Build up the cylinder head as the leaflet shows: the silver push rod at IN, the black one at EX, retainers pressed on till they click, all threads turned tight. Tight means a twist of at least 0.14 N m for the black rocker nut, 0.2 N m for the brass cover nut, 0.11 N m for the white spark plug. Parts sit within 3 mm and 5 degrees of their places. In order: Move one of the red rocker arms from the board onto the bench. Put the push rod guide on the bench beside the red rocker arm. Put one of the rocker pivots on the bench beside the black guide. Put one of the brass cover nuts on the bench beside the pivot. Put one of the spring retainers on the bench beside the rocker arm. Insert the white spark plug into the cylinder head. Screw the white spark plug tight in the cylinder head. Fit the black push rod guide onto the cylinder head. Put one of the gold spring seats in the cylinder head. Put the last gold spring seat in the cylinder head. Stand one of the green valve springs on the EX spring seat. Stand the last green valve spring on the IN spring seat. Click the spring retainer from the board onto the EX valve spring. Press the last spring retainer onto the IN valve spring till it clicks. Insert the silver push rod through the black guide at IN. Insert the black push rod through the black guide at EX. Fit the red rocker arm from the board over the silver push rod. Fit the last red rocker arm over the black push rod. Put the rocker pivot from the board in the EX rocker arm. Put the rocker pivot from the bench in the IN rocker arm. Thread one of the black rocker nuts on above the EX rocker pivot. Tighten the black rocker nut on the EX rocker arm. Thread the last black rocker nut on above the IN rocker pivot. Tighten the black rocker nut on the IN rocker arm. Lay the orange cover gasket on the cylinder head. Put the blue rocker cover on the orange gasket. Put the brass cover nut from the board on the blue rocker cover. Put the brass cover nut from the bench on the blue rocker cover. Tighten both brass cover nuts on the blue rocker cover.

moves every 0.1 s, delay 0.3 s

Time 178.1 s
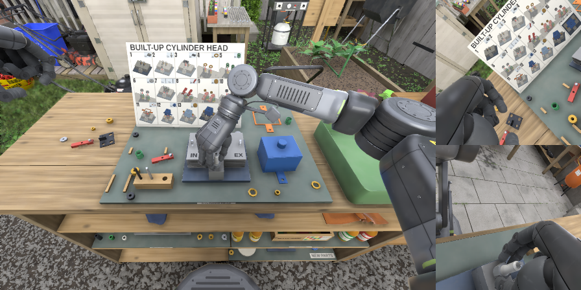C548 R498601326500600500427500432018t515529624i524563625m506562626r490540566l479539560e581559316 L416544322499600500474499403017t517476606i517430608m506456574r490460566l478461559e365542259 E500545

R501501502500543500500t502518494i499490497m499491496l501501497e537473483
R500501502500545500500t503518494i498490496m500491496r500500497l501501497
R499501502500543501500t504517495i498489497r500500497
R499501502500540501500r500500497l500500498e515465488
R499501501500537500500i498490497r500500497l500500498e510468491
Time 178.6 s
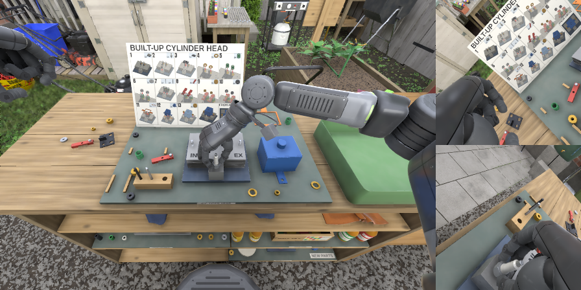C548 R498602326501600500401501488013t514533623i524562625m506559624r490540563l479540556e593552310 L416544322499600500474499403017t517476606i517430608m506456574r490460566l478461559e365542259 E500545

R499501501500537500500e503487496
R499501501500540500500m499492497r500501497l500501498
R499501501500542500500
R499501502500545500500
R498501502500551500500t505517494r499501499l500501499
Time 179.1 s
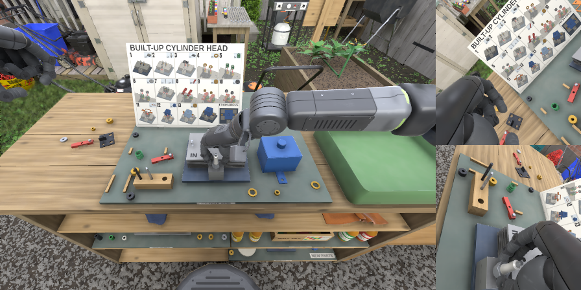C548 R498601326500600500417501556013t513532624i524561625m506559625r490540559l479540553e595545308 L416544322499600500474499403017t517476606i517430608m506456574r490460566l478461559e365542259 E500545

R498501502500555500500e451490518
R498501502501559499500
R498501503501560499500r500501499l500500499e437490515
R498501502500561499500e434471507
R498501502500557499500e438454497
